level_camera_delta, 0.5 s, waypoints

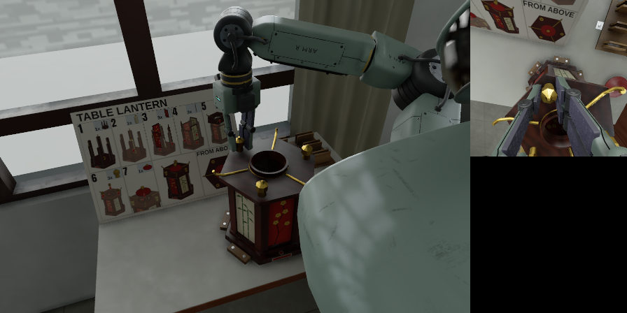R -9 417 588, 0 100 0, 88 0 47, 22. Base. Camera 653, -3 62 79, 100 4 0

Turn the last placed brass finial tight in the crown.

R500499499500627500478
